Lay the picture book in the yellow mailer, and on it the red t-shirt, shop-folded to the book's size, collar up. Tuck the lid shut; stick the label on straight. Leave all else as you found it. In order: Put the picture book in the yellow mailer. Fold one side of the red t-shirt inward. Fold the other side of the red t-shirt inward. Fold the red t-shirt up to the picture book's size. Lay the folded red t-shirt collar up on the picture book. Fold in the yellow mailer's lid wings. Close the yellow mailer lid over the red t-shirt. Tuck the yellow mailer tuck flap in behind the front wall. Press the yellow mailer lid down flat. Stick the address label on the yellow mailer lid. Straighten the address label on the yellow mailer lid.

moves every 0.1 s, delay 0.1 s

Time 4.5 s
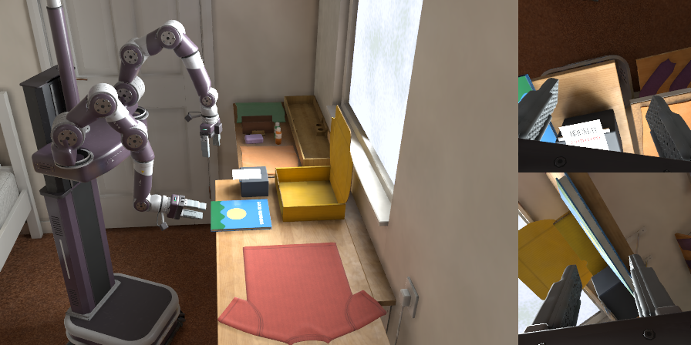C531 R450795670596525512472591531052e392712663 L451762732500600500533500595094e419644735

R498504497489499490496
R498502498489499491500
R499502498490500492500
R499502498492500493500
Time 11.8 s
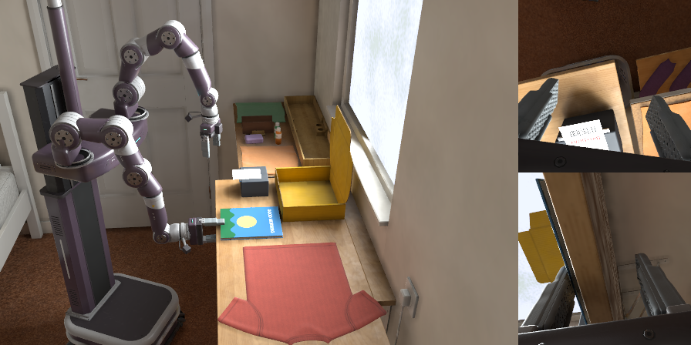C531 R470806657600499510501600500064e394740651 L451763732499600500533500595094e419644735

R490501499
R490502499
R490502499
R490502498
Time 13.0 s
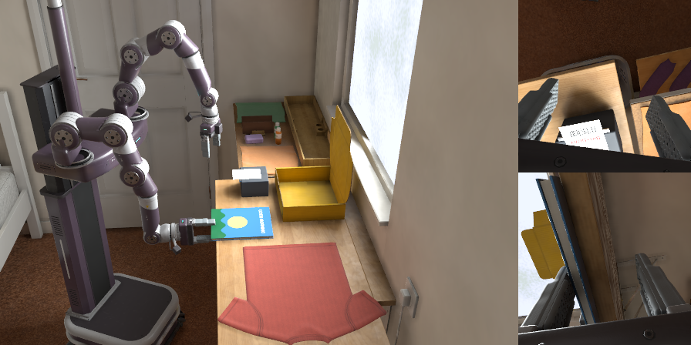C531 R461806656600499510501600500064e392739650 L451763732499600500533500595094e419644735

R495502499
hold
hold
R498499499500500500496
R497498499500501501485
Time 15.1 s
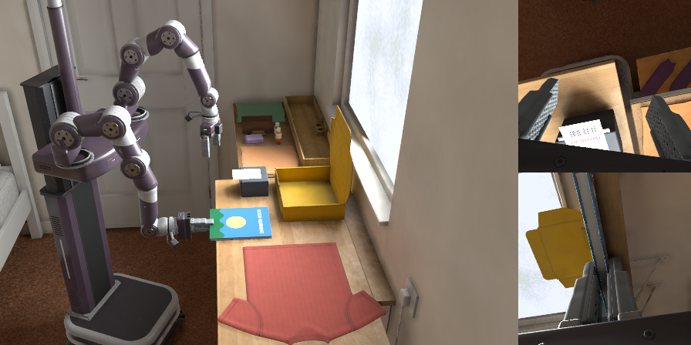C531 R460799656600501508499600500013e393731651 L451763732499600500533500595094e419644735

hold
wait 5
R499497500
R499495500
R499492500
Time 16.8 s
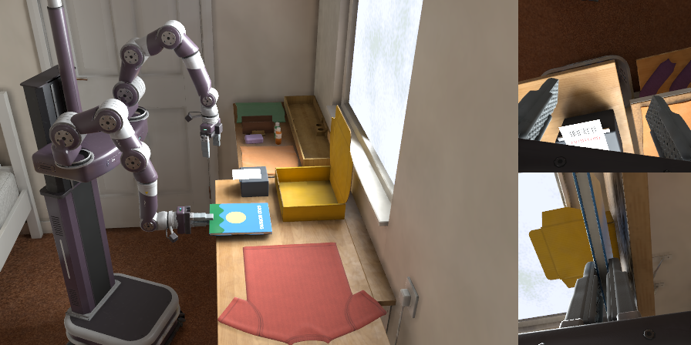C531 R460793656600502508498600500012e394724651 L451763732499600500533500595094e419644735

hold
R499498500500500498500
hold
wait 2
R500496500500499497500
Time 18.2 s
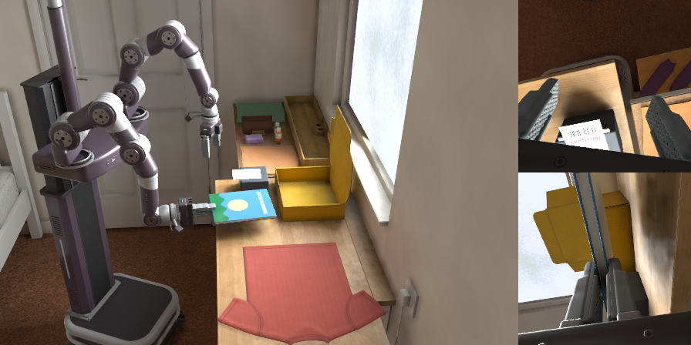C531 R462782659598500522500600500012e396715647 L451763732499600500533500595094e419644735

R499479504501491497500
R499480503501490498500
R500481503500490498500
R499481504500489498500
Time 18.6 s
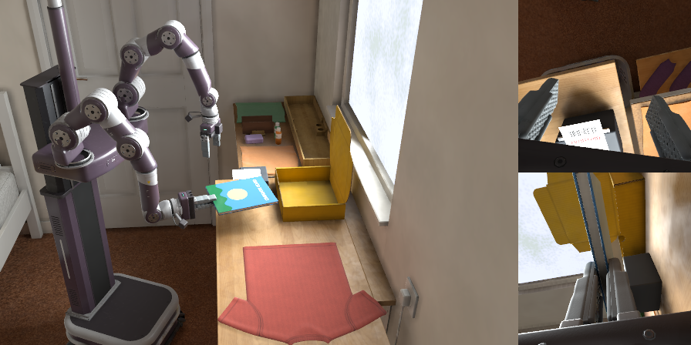C531 R462774661593500537500600500012e396707642 L451763732499600500533500595094e419644735

R498482504501489498500
R499483503501490498500
R499483503501490498500
R498484503501490498500
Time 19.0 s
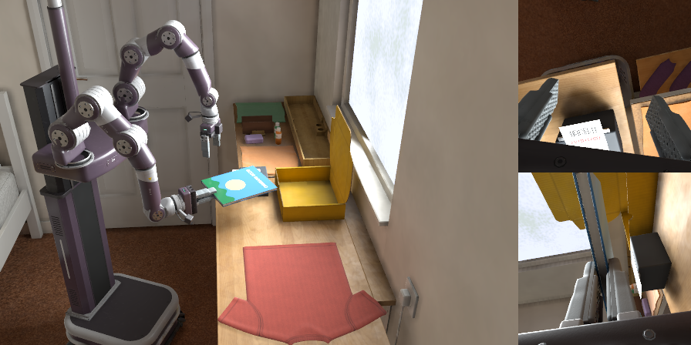C531 R462767662585500552501600500012e396701637 L451763732499600500533500595094e419644735

R498486503501490499500
R498487503501490499500
R498489503502491498500
R499491501502493498500
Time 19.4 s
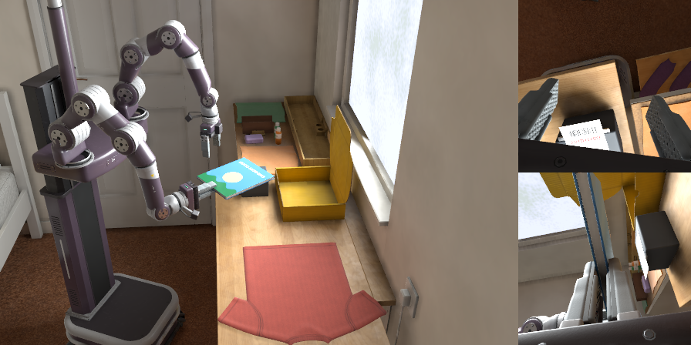C531 R461762664575500566500600500012e396697633 L451763732499600500533500595094e419644735

R498493501501495499500
R498495501501497499500
R499496500501498498500
R499497500
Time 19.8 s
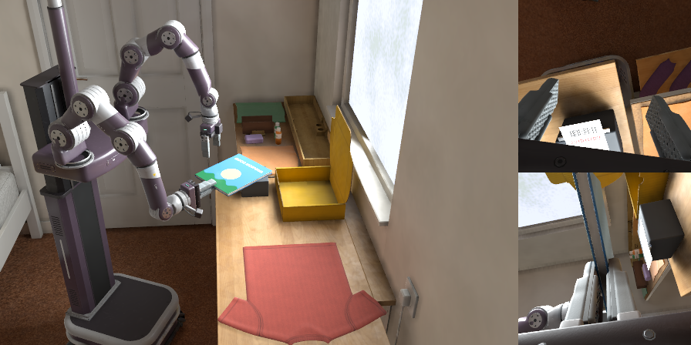C531 R461760664570499571501600500012e396696631 L451763732499600500533500595094e419644735

hold
hold
B501498502
R499498500502500499500 B505494507
B511488514
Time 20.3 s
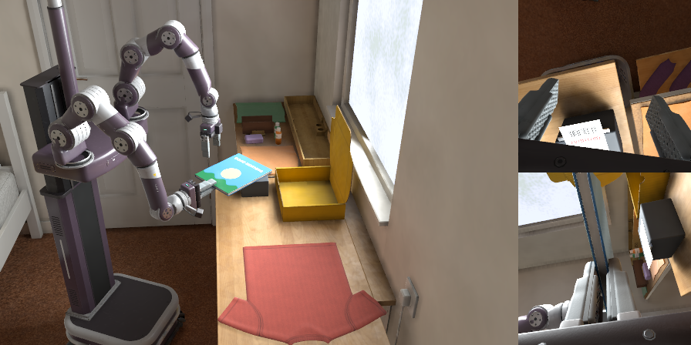C531 R461760664570499572501600500012e397696630 L451763732499600500532500595094e419644735

B517481521
B522474528
B528468535
B532464541
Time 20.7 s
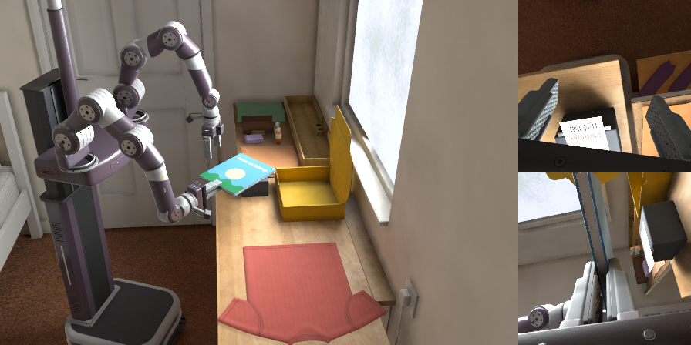C531 R467760662565499576501600501012e405697624 L453763730500600500526500596094e421644730

B536459546
B540456550
B543453554
B544451556
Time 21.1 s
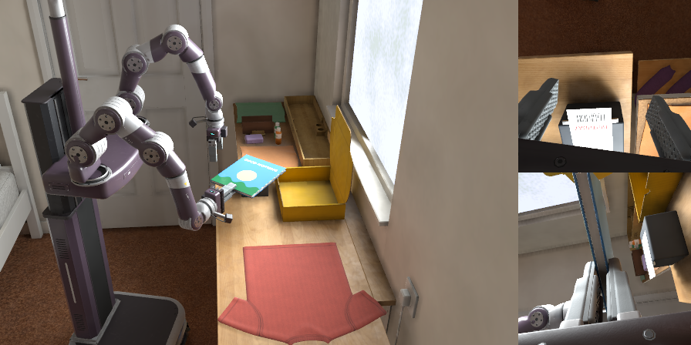C531 R481760658554499584501600501012e425697612 L457762723500600500513500599094e426644719

B545450556
B546450557
B547450558
B545452556
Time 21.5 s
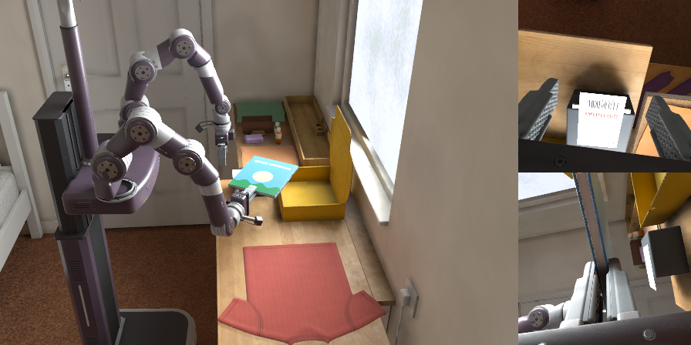C531 R499760655538499592501600501012e452697601 L464762715500600500495500600094e434644706

B543452554
B539456549
B537459546
B533464541
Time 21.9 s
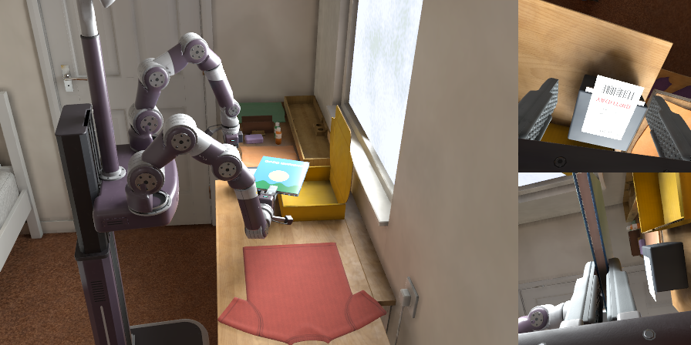C531 R517760656523499597500600501012e478697595 L473763709499600500479500598094e444644696

B528469536
R498498501 B522475529
B516481521
B511487514
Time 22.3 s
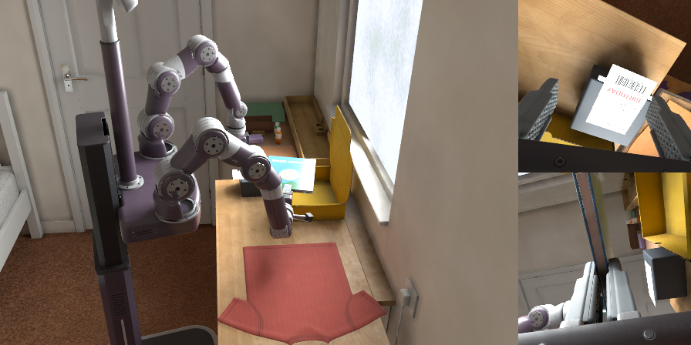C531 R529760659512499599500600501012e497697593 L479763706499600500468500595094e451643690

B506493507
R498498501501500500500
hold
hold
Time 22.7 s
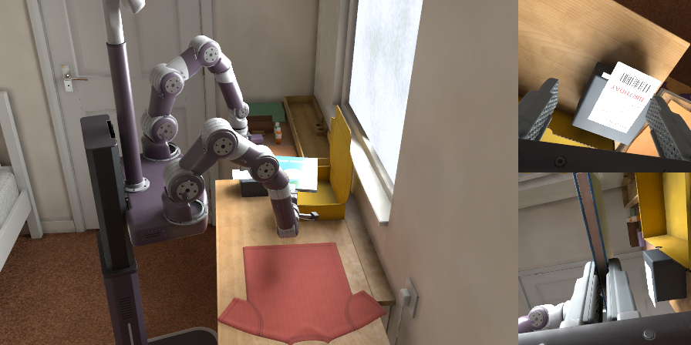C531 R531760659509499600500600501012e502696593 L480762706499600500466500594094e453643688

hold
hold
hold
hold
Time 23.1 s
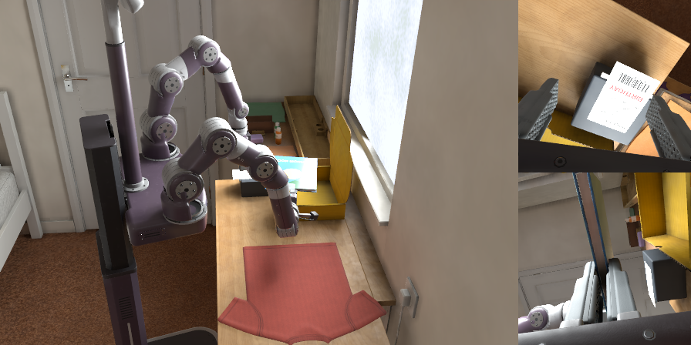C531 R531760660509499600500600501012e502696593 L480763706500600500466500594094e453644689

hold
R500498500
R503499501501499500500
R506499502500499500500
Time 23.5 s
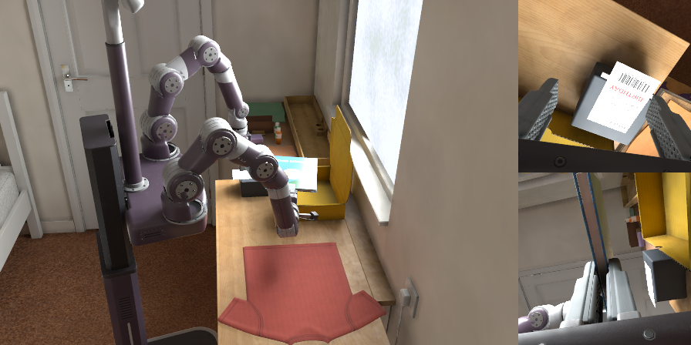C531 R531760660509499600500600501012e502697593 L480763706500600500466500594094e453644689

R510498504500499499500
R513499506499498499500
R514500507499497500500
R517500508499497500500
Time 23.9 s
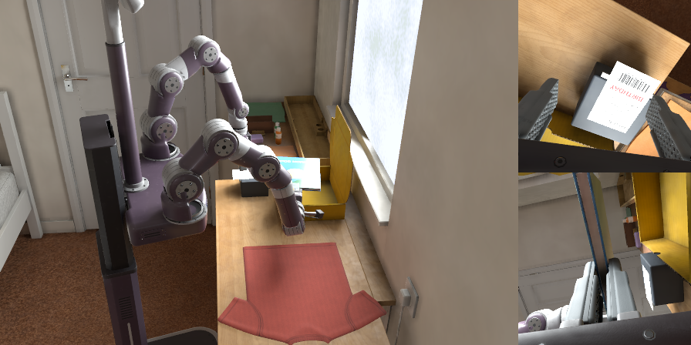C531 R535761662506502600500600498012e504697594 L480763706500600500466500594094e453644689

R518501509498497500500
R517502510497497500500
R515502511498497500500
R513503510498497500500
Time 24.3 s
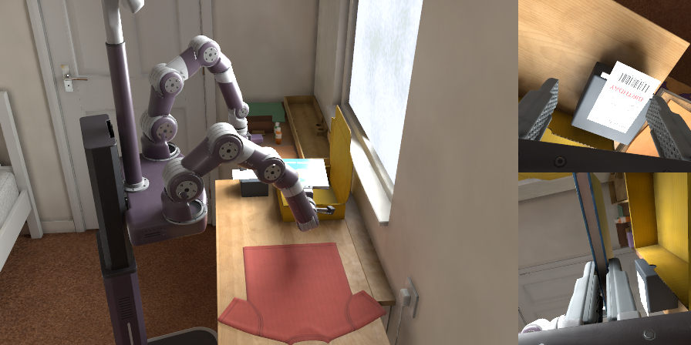C531 R543762666500508600500600492012e507700595 L480763706500600500466500594094e453644688

R511503510497496500500
R510503511498496499500
R508503511498497499500
R506504510497498500500
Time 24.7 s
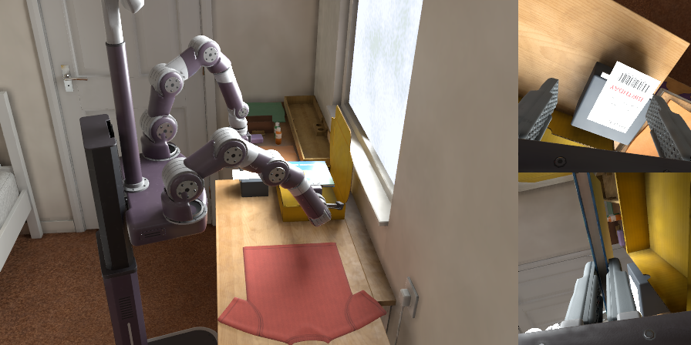C531 R549764672494514599501599486012e510704598 L480763706500600500466500594094e453643688

R504504511496498500500
R503505513496499500500
R502507513495500500500
R501509511494500499500
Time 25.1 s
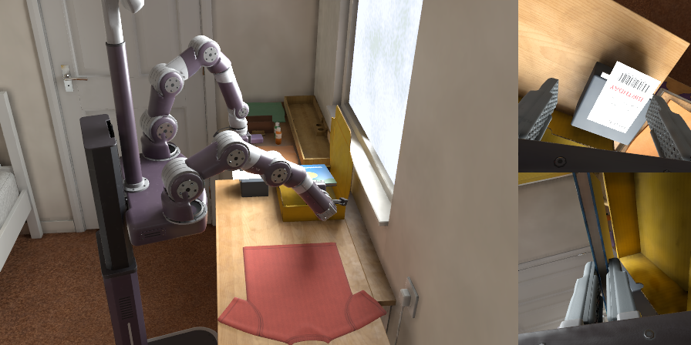C531 R552767677491522597502598478012e511706601 L480763706500600500466500594094e453643688

R501510508495500499500
R500511505497500500500
R499511502
R498510500501500500500
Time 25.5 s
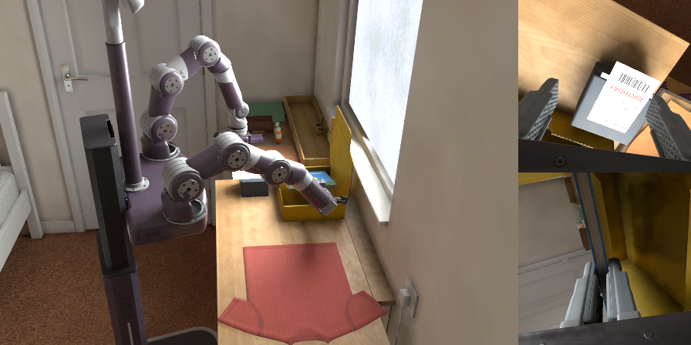C531 R553772681491531595503595469012e511708604 L480763706500600500466500594094e453643688

R499508499
R499505499501500500500
R499502499
R498500499501500500500
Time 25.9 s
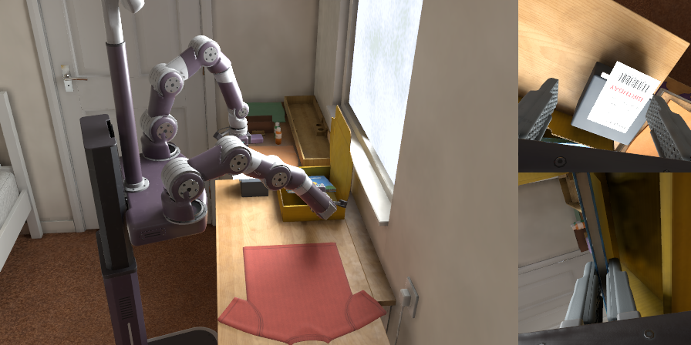C531 R553777682491532594503595468012e511712605 L480763706500600500466500594094e453643688

hold
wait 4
R499497499
hold
hold
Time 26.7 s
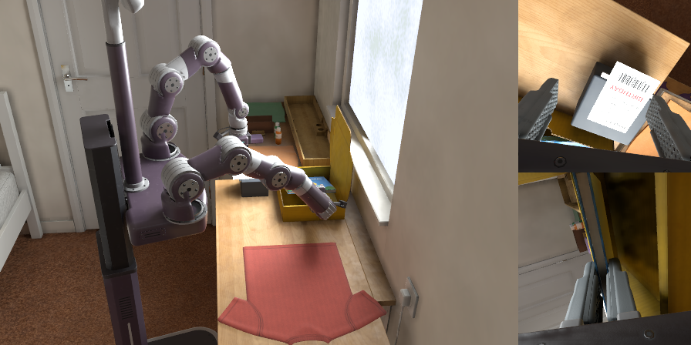C531 R552777682491532594503595468012e511712605 L480763706500600500466500594094e453643688

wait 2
R499499499
R499501499
R499501499
R499501499
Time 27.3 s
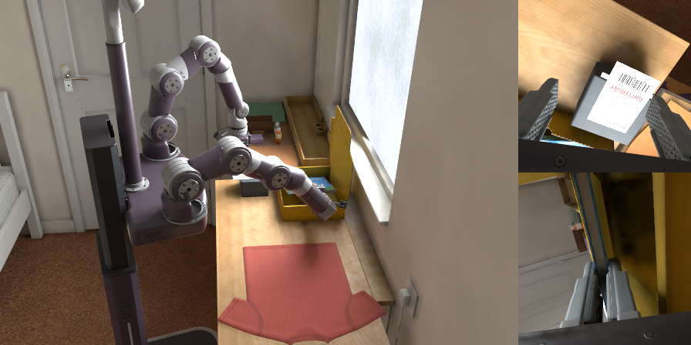C531 R552778682491532594503595468012e511713605 L480763706500600500466500594094e453643688

R499501499
R499501499
R499500499
R499500499
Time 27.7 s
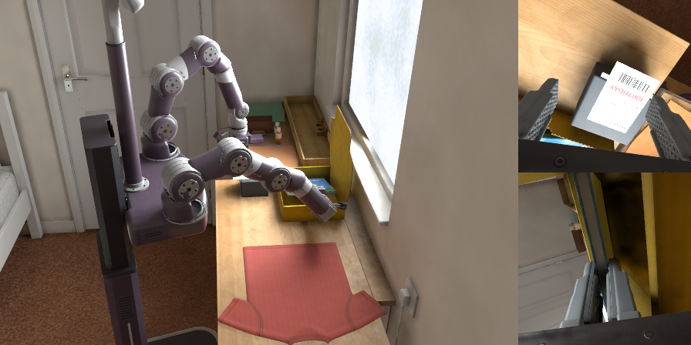C531 R552780682491532594503595468012e511714605 L480763706500600500466500594094e453643688

R499501499
R499501499
R499501499
R499500499
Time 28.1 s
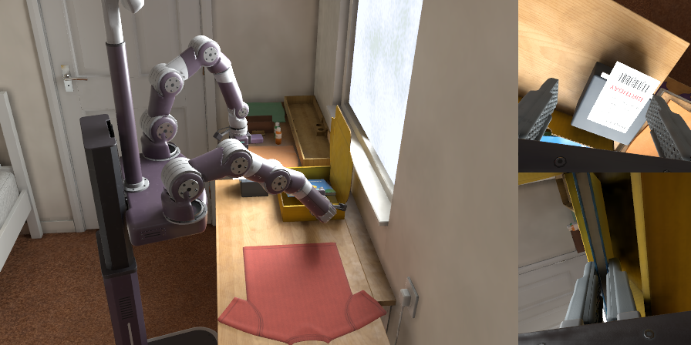C531 R552781682491532594503595468012e511715605 L480763706500600500466500594094e453643688

R498501499
hold
R499498499
hold
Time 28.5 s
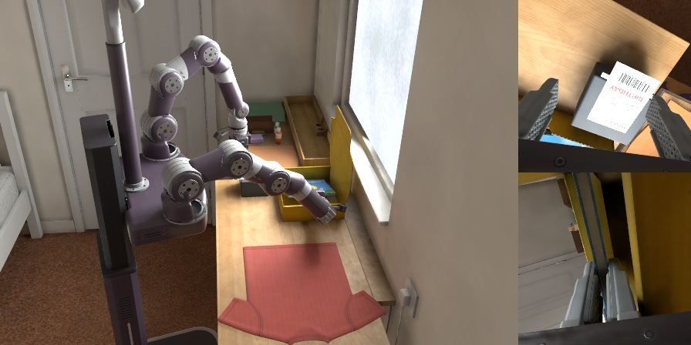C531 R552782682492531595503595469012e511717604 L480763706500600500466500594094e453643688

hold
hold
hold
hold
R498498499499500501510
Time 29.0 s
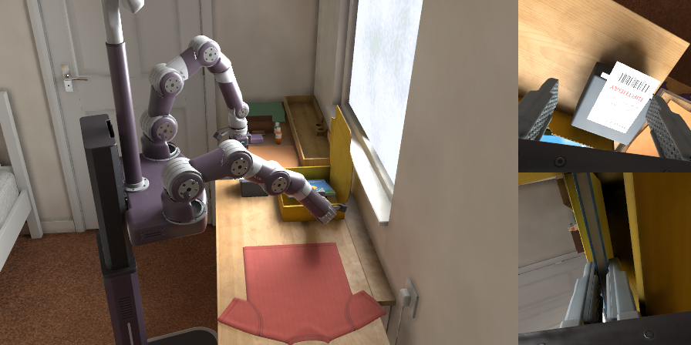C531 R552782682491532594503595469012e511717604 L480763706500600500466500594094e453644688

R498499500497500500505
R498499500496500500500
R499498500495500500507
R499499500494500500500
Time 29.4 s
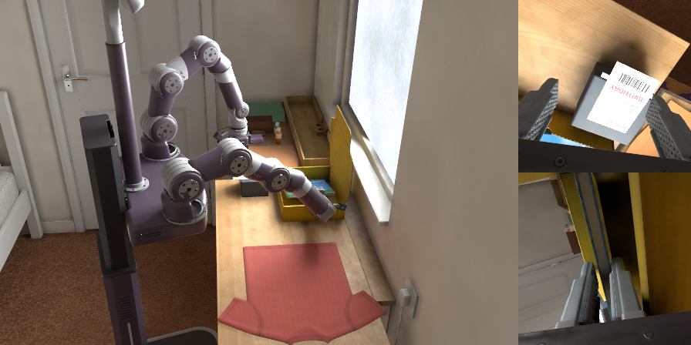C531 R552781682491536593503593464017e511714605 L480763706500600500466500594094e453644688

R499499500493500499505
R499499500491500499500
R499500500491499500503
R498500500492499500500
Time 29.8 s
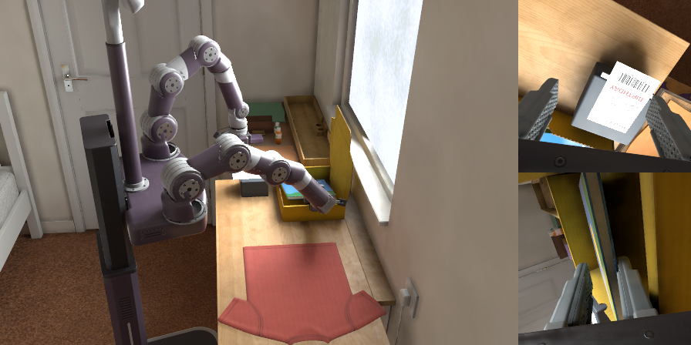C531 R552782682492547588504588453033e511709607 L480763706500600500466500594094e453644688

R498501500491500499503
R499502500491500499500
R499502501491500499503
R498502501491500499500
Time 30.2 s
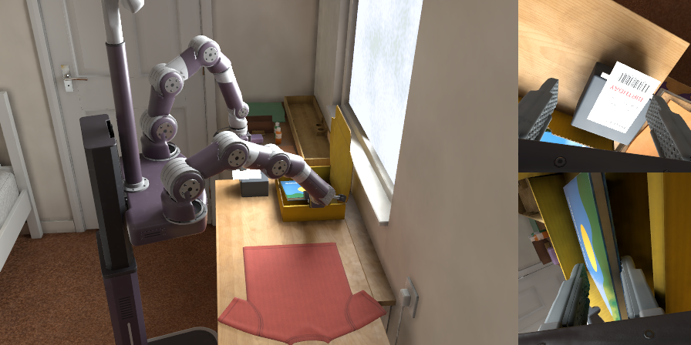C531 R552783682492558581505581442039e511704609 L480763706500600500466500594094e453644688

R499501500491500499500
R499502499492500500500
R499503499492500500504
R498503498491500499500
